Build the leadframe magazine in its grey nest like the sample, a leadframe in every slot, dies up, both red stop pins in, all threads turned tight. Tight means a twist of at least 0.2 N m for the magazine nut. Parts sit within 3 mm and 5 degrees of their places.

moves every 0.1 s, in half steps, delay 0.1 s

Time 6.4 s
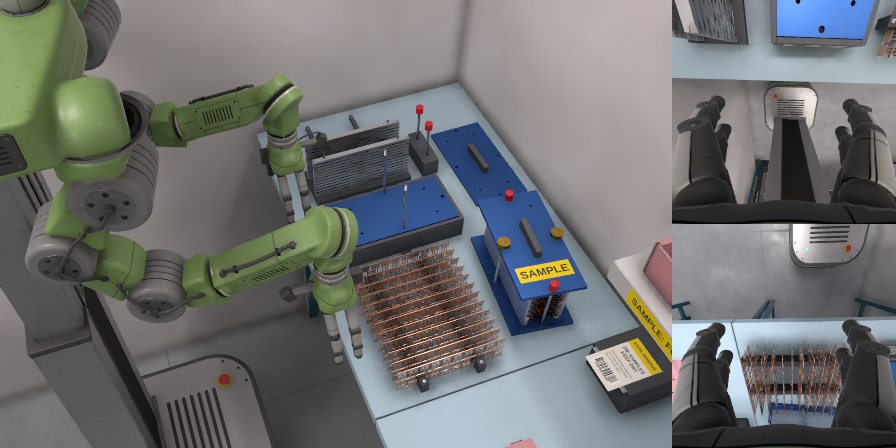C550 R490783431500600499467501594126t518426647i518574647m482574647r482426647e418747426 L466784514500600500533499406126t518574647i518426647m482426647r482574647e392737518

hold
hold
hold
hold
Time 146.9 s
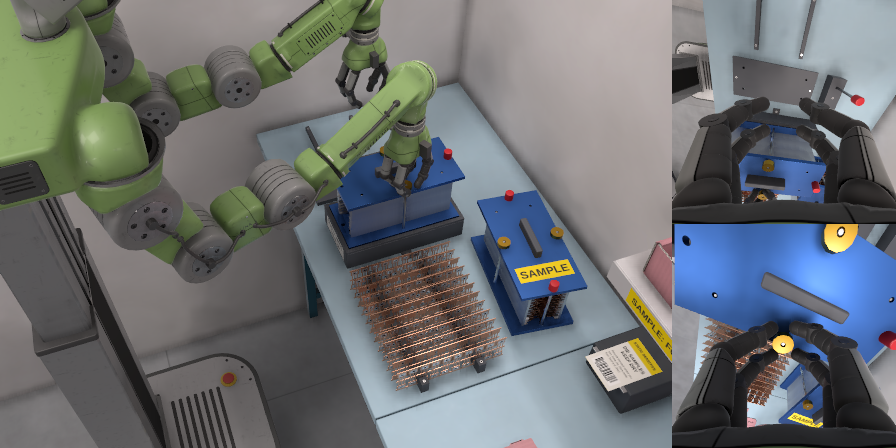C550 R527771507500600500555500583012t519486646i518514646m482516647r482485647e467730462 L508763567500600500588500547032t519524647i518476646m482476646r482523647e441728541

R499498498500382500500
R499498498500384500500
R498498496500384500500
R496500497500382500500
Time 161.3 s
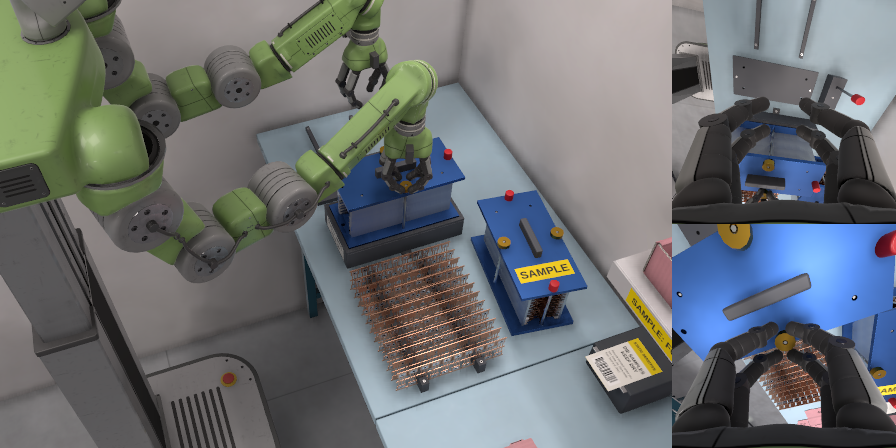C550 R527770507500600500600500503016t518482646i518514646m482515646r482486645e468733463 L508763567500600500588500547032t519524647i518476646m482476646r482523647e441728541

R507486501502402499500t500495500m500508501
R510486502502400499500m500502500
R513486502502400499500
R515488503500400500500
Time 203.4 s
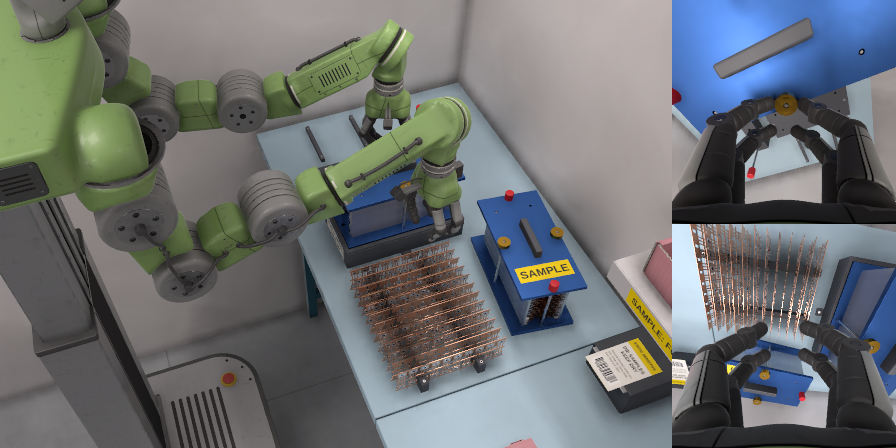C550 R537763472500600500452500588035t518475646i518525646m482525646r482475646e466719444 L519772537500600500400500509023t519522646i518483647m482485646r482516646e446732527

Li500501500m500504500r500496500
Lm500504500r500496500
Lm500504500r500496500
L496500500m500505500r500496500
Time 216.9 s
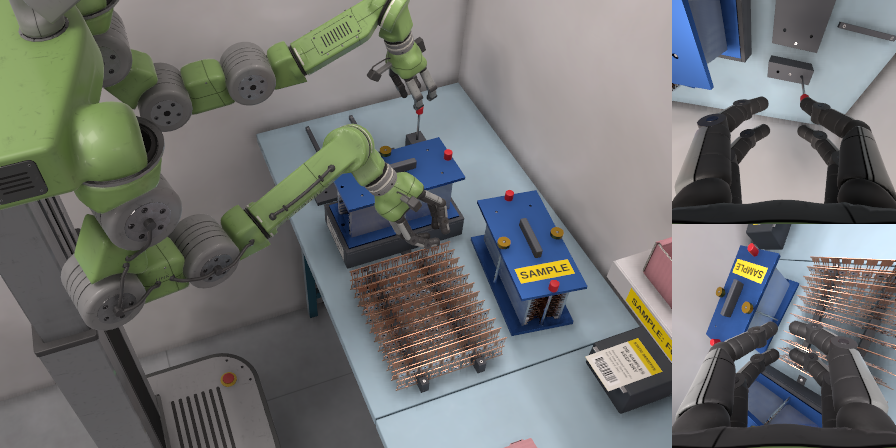C550 R538770473567573485438544435012t518486646i518514647m482514647r482486647e436738438 L539767571530595510458504591035t519525646i518475646m482475646r482525647e449725540

R498520501455470456500 L527552556510540486500
R498518501455472456500 L520538539508528489500
R499518498454472454500 L510520520505516493500
R500518496454472454500
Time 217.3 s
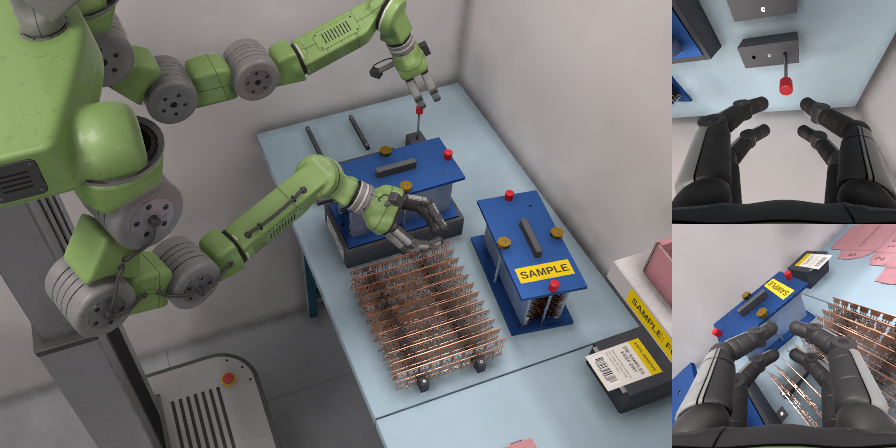C550 R539773473589543482467532411012t518486646i518514647m482514647r482486647e427746433 L545776582540591506483500599035t519525646i518475646m482475646r482525647e449728547

R498518496455472453500 L496498497501500497500
R498516496457472457500
R501516497464478465500
R502512499474484473500
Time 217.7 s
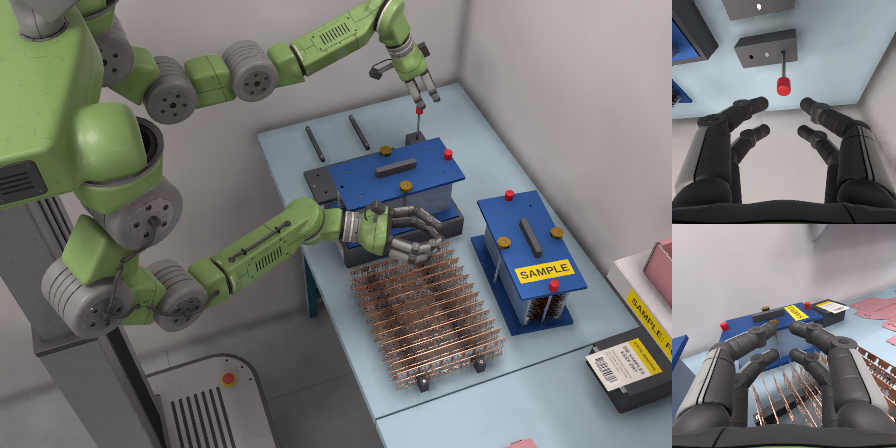C550 R539775473599509493492508401012t518486646i518514647m482514647r482486647e421754428 L545776582542591507484500599035t519525646i518475646m482475646r482525647e449729547

R502506499487490484500
hold
hold
hold
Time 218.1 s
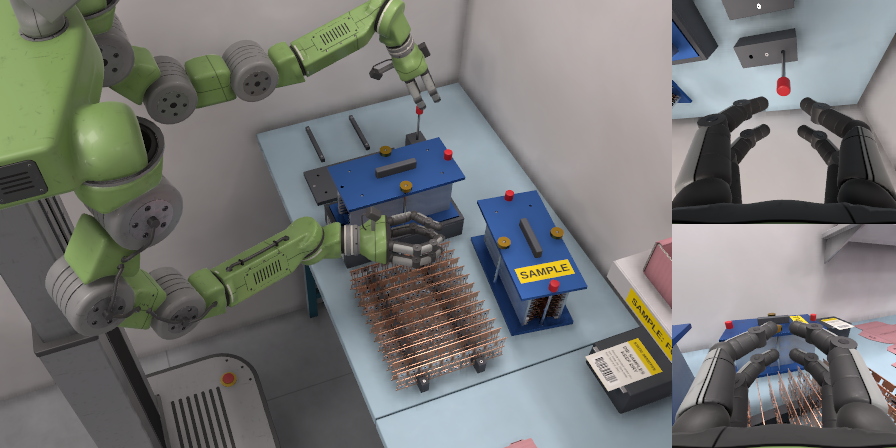C550 R540776474600499499499500400012t518486646i518514647m482514647r482486647e419758426 L545776583542591507484500599035t519525646i518475646m482475646r482525647e449729547

hold
hold
R499500498 L498500496
hold
hold
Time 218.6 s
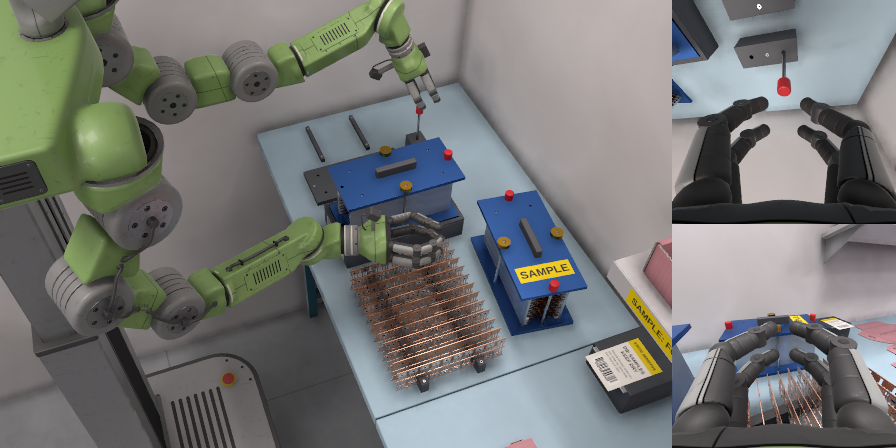C550 R540777474600499499499500400012t518486646i518514647m482514647r482486647e419758426 L545777582542591507484500599035t519525646i518475646m482475646r482525647e449729547

hold
Re500510500 L499512498e504512503
L500526500
L500532500
L498524501
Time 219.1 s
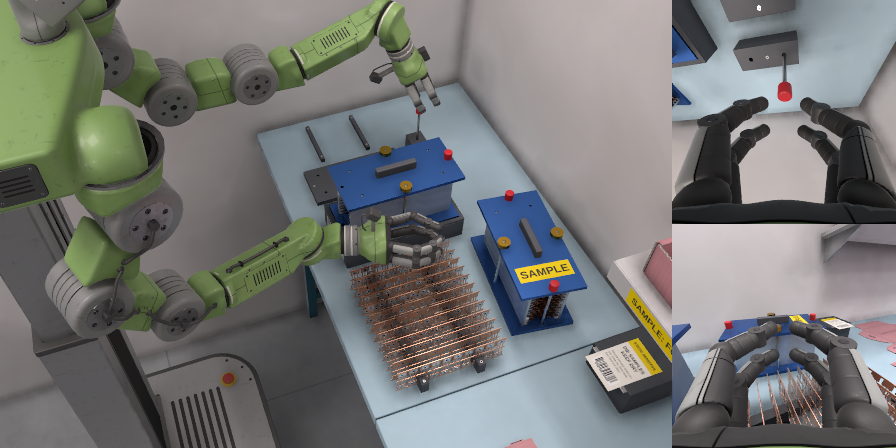C550 R540777474600499499499500400012t518486646i518514647m482514647r482486647e419760426 L545780582541591507484500599035t519525646i518475646m482475646r482525647e449732547

L496518497
hold
hold
L497498499
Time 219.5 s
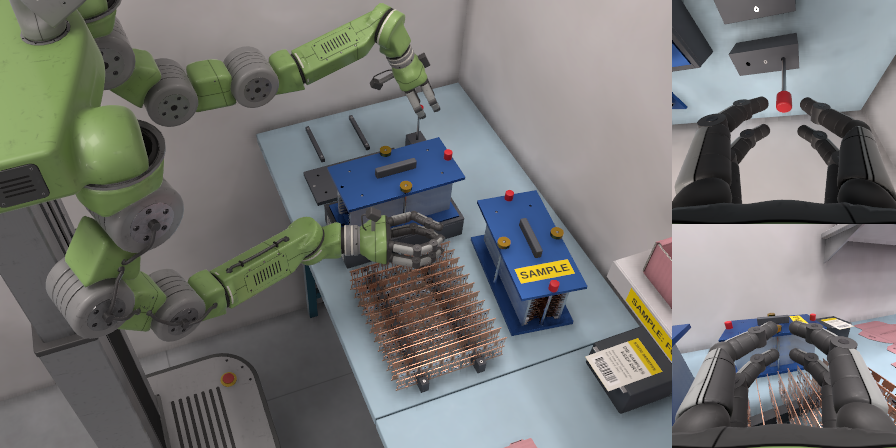C550 R540777474600499498498500400012t518486646i518514647m482514647r482486647e419760426 L545783582542591507484500599035t519525646i518475646m482475646r482525647e449733547

Lt500498500i500502500m500502500r500497500
Lt500495500i500504500m500504500r500495500
Li500504500
Lt500495500i500504500m500504500r500495500
Lt500495500i500504500m500504500r500495500
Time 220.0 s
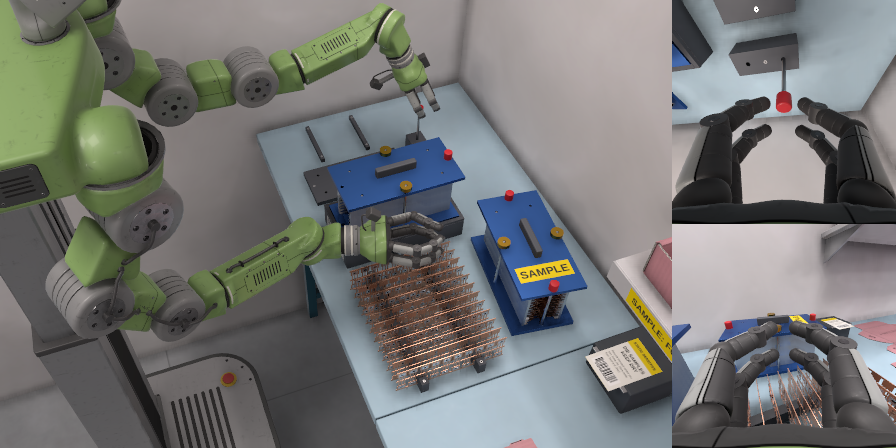C550 R540777474600499498498500400012t518486646i518514647m482514647r482486647e419760426 L545783582542591507484500599028t519521646i518477646m482478646r482522647e449733547

Lt500495500i500504500m500504500r500495500
Lt500495500i500504500m500504500r500495500
Lt500495500i500504500m500504500r500495500
Lt500495500i500504500m500504500r500495500
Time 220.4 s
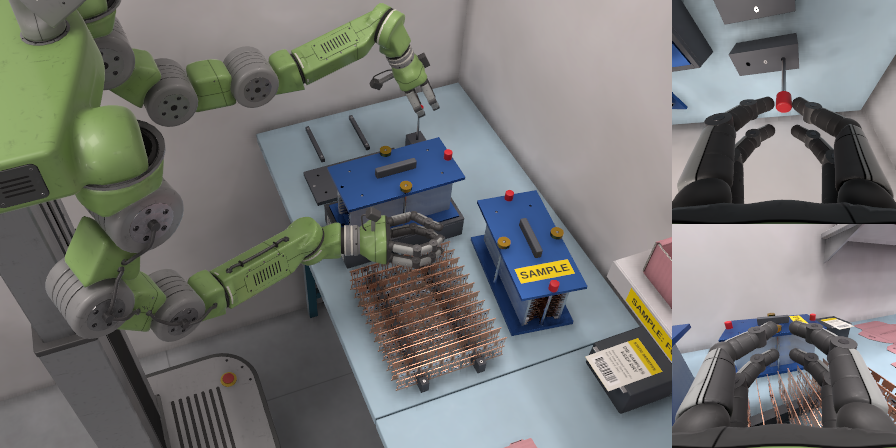C550 R540777474600499498498500400012t518486646i518514647m482514647r482486647e419760426 L545783582542591507484500599018t519516646i518482646m482482646r482516647e449733547

Lt499500500i500500501m500504500r500495500
Lt500501500m500504500r500495500
Li500500499m500504500r500495500
Lm500505500r500495500
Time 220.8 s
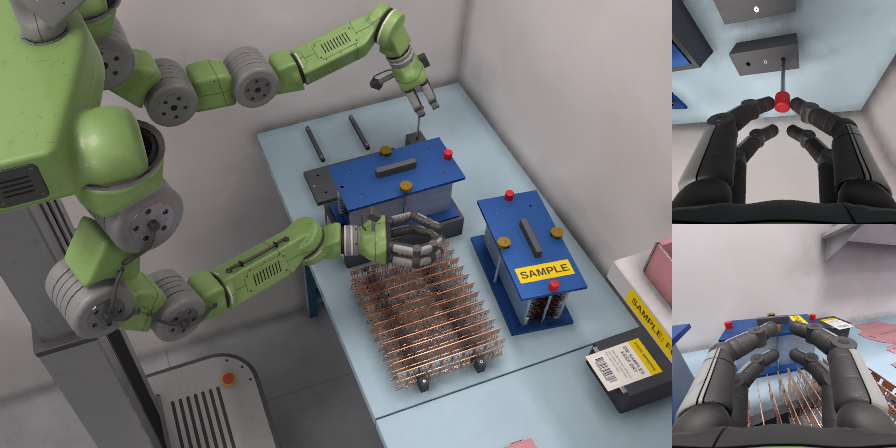C550 R540777474600499498498500400012t518486646i518514647m482514647r482486647e419760426 L545783582542591507484500599016t518514647i518482647m482487646r482511647e449733547

Lm500505500r500495500
Lm500505500
Lm500505500
Lt500497499i500503499m500503499r500496498
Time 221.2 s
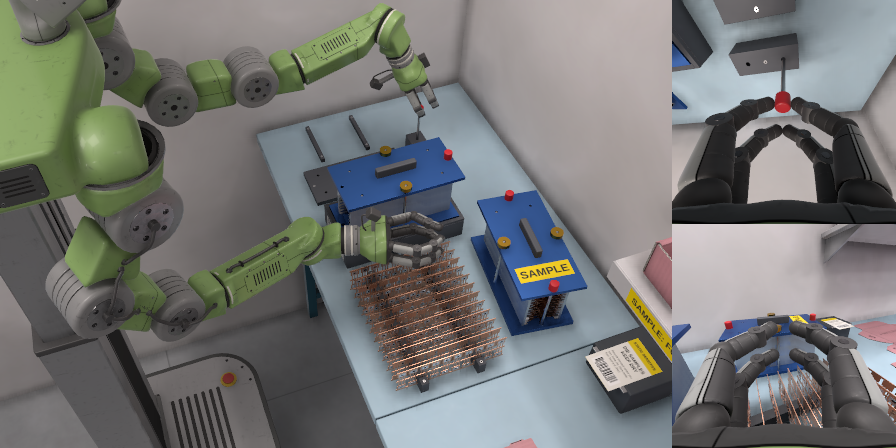C550 R540777474600499498499500400012t518486646i518514647m482514647r482486647e419760426 L545783582542591507484500599017t519515647i518482646m482491647r482506647e449733547

Lt500491497i500511497m500511495r500488495
Lt500486494i500518493m500517490r500481490
Lt500486494i500520492m500519490r500480489
Lm500519490r500480489
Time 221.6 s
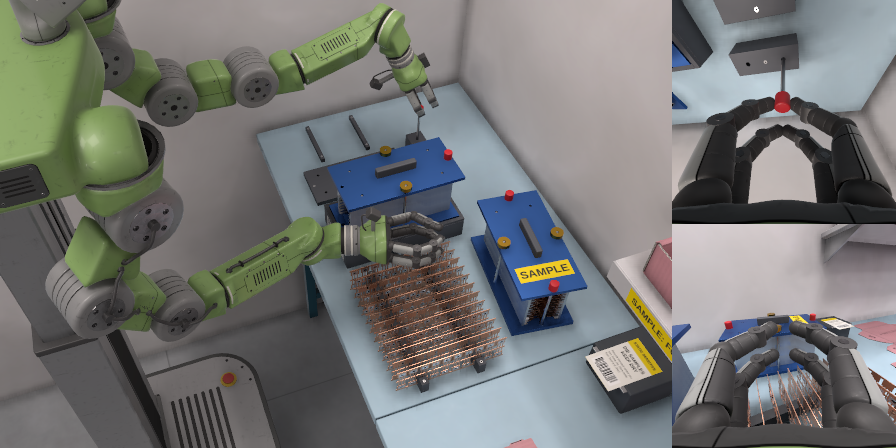C550 R540777474600499498498500400012t518486646i518514647m482514647r482486647e419760426 L545783582542591507484500599013t519512646i518484646m482493646r482504646e449733547

hold
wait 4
L497494499
L497476499
L496456497
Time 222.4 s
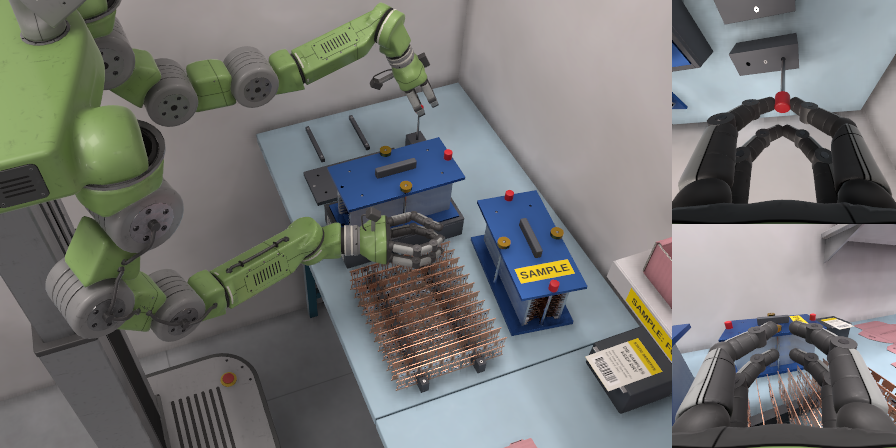C550 R540777474600499498498500400012t518486646i518514647m482514647r482486647e419760426 L545783582542591507484500599012t519512646i518484646m482494646r482504646e449733547

L491442496
L480438488
L453440475
L427446459
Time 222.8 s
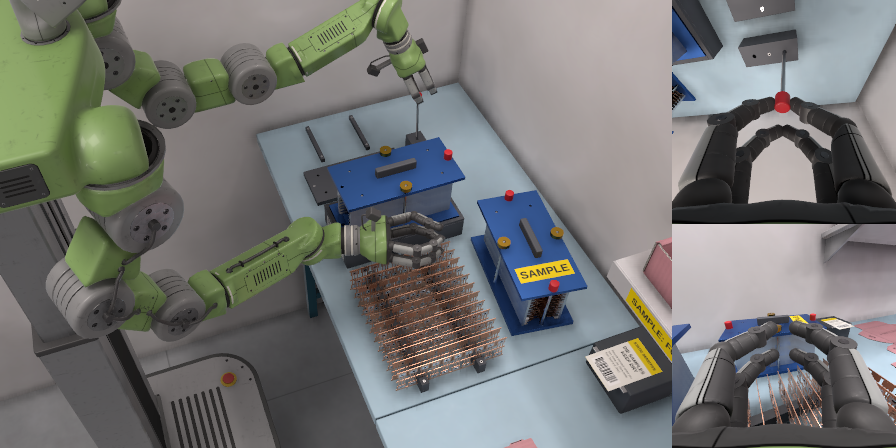C550 R540777474600499498498500400012t518486646i518514647m482514647r482486647e419760426 L543771581542591507484500599012t519512646i518484646m482494646r482504646e448731547

L414452452
L416452451
L430460460
L451474471
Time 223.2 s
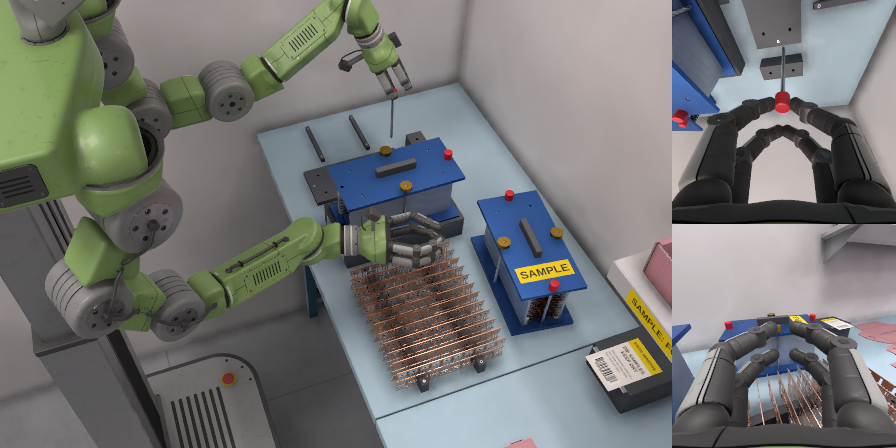C550 R540776474600499499499500400012t518486646i518514647m482514647r482486647e419760426 L526761572543590507484500599012t519512646i518484646m482494646r482504646e436737541

L474488484
hold
L499498498
hold
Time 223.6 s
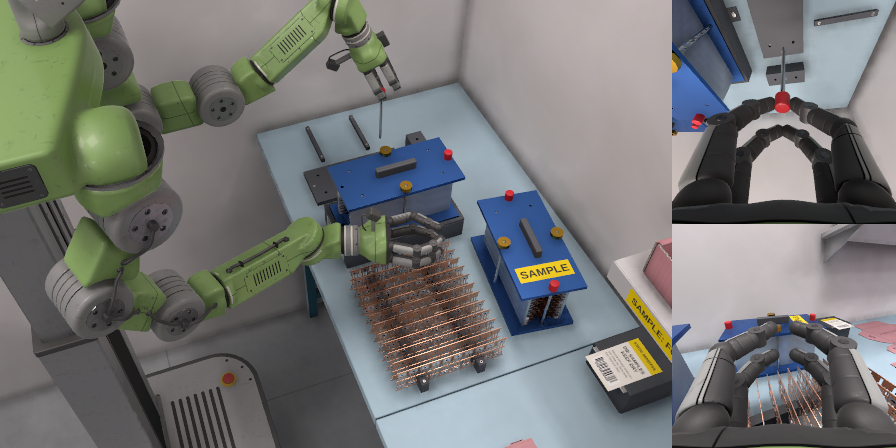C550 R540777474600499498498500400012t518486646i518514647m482514647r482486647e419760426 L522759569542591507484500599012t519512646i518484646m482494646r482504646e432738539

B499500500
B492499500
B480498500
B465496500
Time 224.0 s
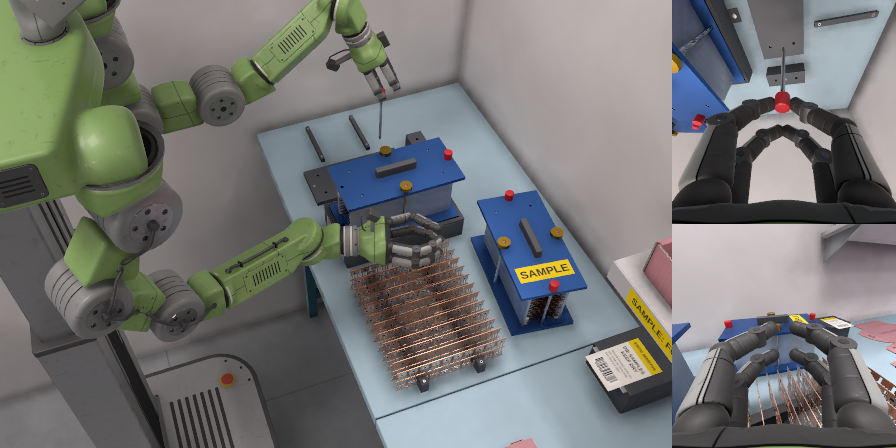C550 R539777473600500498498500400012t518486646i518514647m482514647r482486647e418760426 L521760569541591507484500599012t519512646i518484646m482494646r482504646e431737538

B452495500
B443494500
B438494500
B437494500
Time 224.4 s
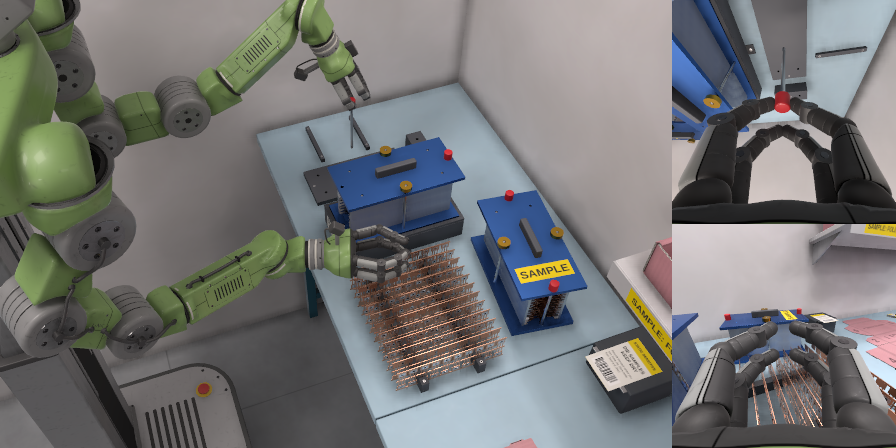C550 R519776464600499498498500400012t518486646i518514647m482514647r482486647e401759418 L501758560542591507484500599012t519512646i518484646m482494646r482504646e414737530

B440494500
B448495500
B458496500
B471497500
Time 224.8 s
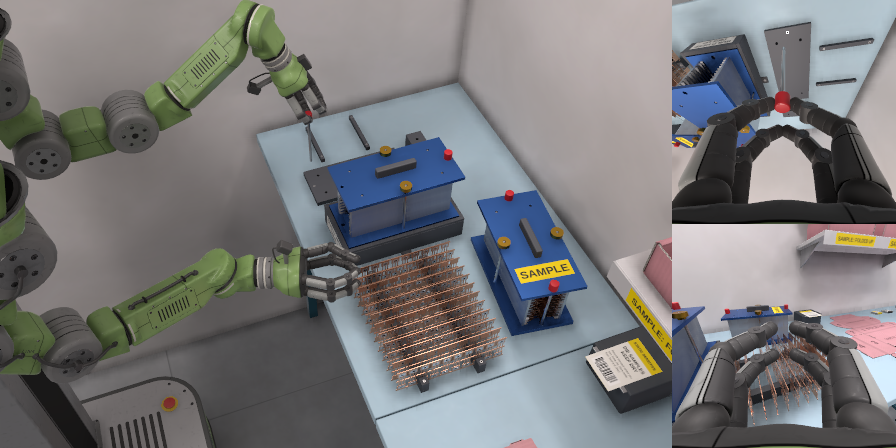C550 R497776454600499499499500400012t518486646i518514647m482514647r482486647e380760408 L479758550542591507484500599012t519512646i518484646m482494646r482504646e393737520

B485498500
R505504502
hold
hold
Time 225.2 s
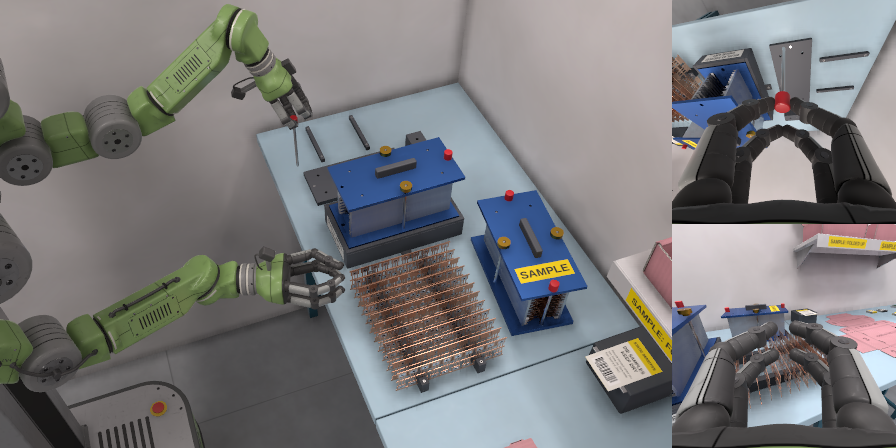C550 R492776451600499499499500400012t518486646i518514647m482514647r482486647e372760405 L474758547542591507484500599012t519512646i518484646m482494646r482504646e385737517

hold
hold
hold
hold
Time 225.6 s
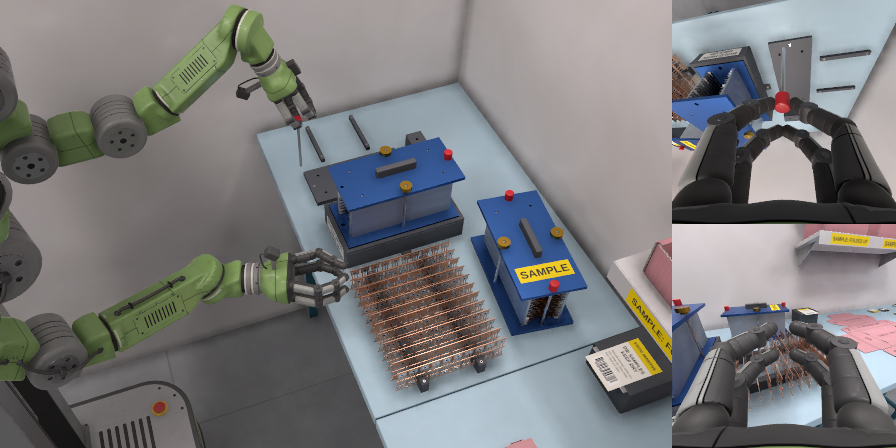C550 R493777452600499498498500400012t518486646i518514647m482514647r482486647e372760404 L475759548541591507484500599012t519512646i518484646m482494646r482504646e385737517

hold
hold
hold
R498514514
